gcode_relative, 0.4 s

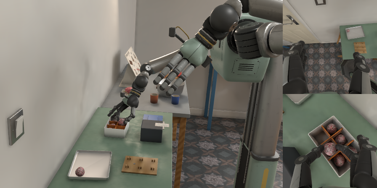R 518 -289 69, 40 42 -82, 74 -67 2, 30, tips 0 -25 145, 23 78 145, 0 23 146, -23 89 140. L 379 436 496, 60 -5 -80, -22 -97 -11, 126, tips 0 76 145, 23 -74 147, 0 -74 147, -23 -74 147. Base. Camera 492 1367 754, -4 -95 -31, -100 3 5

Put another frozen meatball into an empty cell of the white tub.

T1 G91 G1 X-0.1 Y0.5 Z3.0 A0.0 B0.0 C0.0 S32.1
T1 M100 (thumb) 0.0 -12.5 3.2
T1 M100 (middle) 0.0 18.5 5.5
